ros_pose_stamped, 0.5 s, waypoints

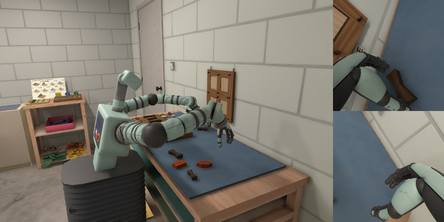R 497 -458 149, 0 -4 -100, 97 26 -1, 50, tips 13 8 104, 17 70 106, 4 71 105. L 701 32 45, 0 0 -100, -71 71 0, 79, tips 13 7 104, 18 -85 105, 3 -86 105. Base. Camera -120 -1194 568, 39 88 -27, 91 -41 -3
right_pose: {position: {x: 0.4965, y: -0.4580, z: 0.1491}, orientation: {x: 0.609, y: 0.793, z: -0.016, w: 0.011}}
right_gripper: {position: 0.0505}
right_thumb: {thumb_x: 0.0127, thumb_y: 0.0078, thumb_z: 0.1043}
right_index: {index_x: 0.0173, index_y: 0.0705, index_z: 0.1057}
right_middle: {middle_x: 0.0035, middle_y: 0.0712, middle_z: 0.1052}
left_pose: {position: {x: 0.7009, y: 0.0319, z: 0.0455}, orientation: {x: 0.382, y: -0.924, z: 0.000, w: 0.001}}
left_gripper: {position: 0.0793}
left_thumb: {thumb_x: 0.0128, thumb_y: 0.0066, thumb_z: 0.1043}
left_index: {index_x: 0.0180, index_y: -0.0849, index_z: 0.1051}
left_middle: {middle_x: 0.0035, middle_y: -0.0859, middle_z: 0.1051}
base: {forward: 0.0000, left: 0.0000, turn_left: 0.000}

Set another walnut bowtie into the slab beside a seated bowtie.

right_pose: {position: {x: 0.4965, y: -0.4580, z: 0.1492}, orientation: {x: 0.609, y: 0.793, z: -0.016, w: 0.011}}
right_gripper: {position: 0.0503}
right_thumb: {thumb_x: 0.0128, thumb_y: 0.0078, thumb_z: 0.1044}
right_index: {index_x: 0.0176, index_y: 0.0709, index_z: 0.1057}
left_pose: {position: {x: 0.7003, y: 0.0313, z: 0.0316}, orientation: {x: 0.385, y: -0.923, z: -0.001, w: 0.002}}
left_gripper: {position: 0.0498}
left_thumb: {thumb_x: 0.0130, thumb_y: -0.0050, thumb_z: 0.1048}
left_index: {index_x: 0.0179, index_y: -0.0741, index_z: 0.1052}
left_middle: {middle_x: 0.0036, middle_y: -0.0765, middle_z: 0.1051}
base: {forward: 0.0001, left: -0.0001, turn_left: 0.000}
